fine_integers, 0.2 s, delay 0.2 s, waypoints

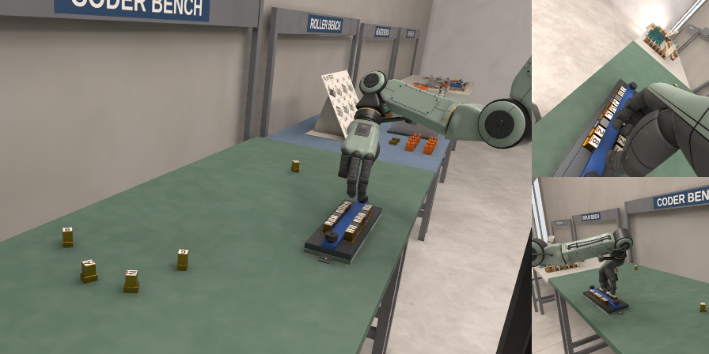R 216 -414 946, 0 -1 -100, 85 52 0, 35, tips 19 29 148, 31 83 150, 8 83 150, -14 48 80. Base. Camera 1103 350 1323, -59 -75 -31, -80 59 9
21575,-41378,94550,15361,27377,-78,3524,1937,2905,14841,3106,8347,15004,842,8332,14965,-1358,4848,7956,0,0,0

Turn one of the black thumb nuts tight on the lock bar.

32108,-35457,94550,10932,29423,-51,3481,1951,2896,14844,3103,8357,15003,840,8343,14963,-1359,4844,7876,11,1,7
